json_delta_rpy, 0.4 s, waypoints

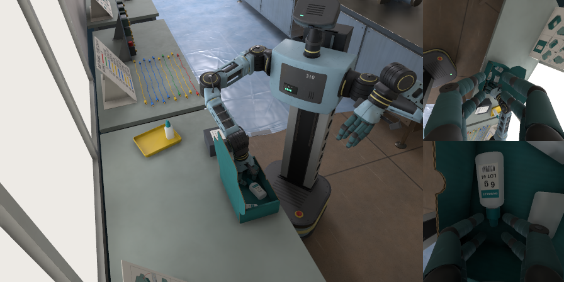R 477 -40 813, -12 13 -98, 90 -41 -16, 30, tips 19 -23 131, 19 23 131, -19 22 130, -19 -21 130. L 417 282 1147, 40 -27 -88, 87 -19 46, 26, tips 19 21 131, 19 -21 131, -19 -21 131, -19 20 131. Base. Camera 1206 387 1820, -56 -47 -68, -59 80 -6

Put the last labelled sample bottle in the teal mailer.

{"right": {"position": {"x": -2.4, "y": -12.1, "z": 93.6}, "rotation": {"roll": 3.6, "pitch": -16.0, "yaw": -12.9}, "grip": 0.33, "thumb": {"thumb_x": 0.0, "thumb_y": -3.9, "thumb_z": 0.0}, "index": {"index_x": 0.0, "index_y": 3.6, "index_z": 0.0}, "middle": {"middle_x": 0.0, "middle_y": 4.8, "middle_z": 0.8}, "ring": {"ring_x": 0.0, "ring_y": -5.0, "ring_z": 0.7}}, "left": {"position": {"x": -0.4, "y": 0.0, "z": 0.1}, "thumb": {"thumb_x": 0.0, "thumb_y": 0.2, "thumb_z": 0.1}, "index": {"index_x": 0.0, "index_y": -0.6, "index_z": 0.5}, "middle": {"middle_x": 0.0, "middle_y": 0.0, "middle_z": 0.5}, "ring": {"ring_x": 0.0, "ring_y": 0.4, "ring_z": 0.1}}}
